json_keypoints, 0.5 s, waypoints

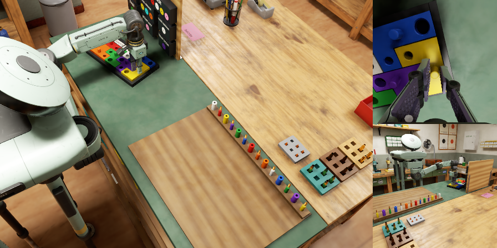R 597 309 951, 0 0 -100, 0 -100 0, 16. Base. Camera 130 -726 2079, 35 48 -81, 84 -54 4
{"arm": {"points": [596.5, 309.4, 1070.6, 596.6, 327.2, 950.6, 596.7, 290.8, 950.7]}, "base": [0.0, 0.0, 0.000]}

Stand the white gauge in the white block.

{"arm": {"points": [596.3, 308.9, 1089.8, 596.4, 329.0, 969.7, 596.6, 288.1, 969.8]}, "base": [-0.2, 0.1, 0.000]}
